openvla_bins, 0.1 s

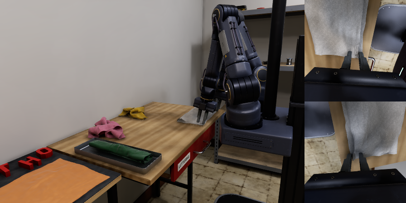R 404 45 1453, -15 93 34, -85 -30 44, 20. L 264 106 1221, -15 93 33, 85 29 -45, 20. Base. Camera 1219, -3 -97 -24

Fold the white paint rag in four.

128 126 127 127 128 126 47 129 125 127 127 128 127 46 128 128 128
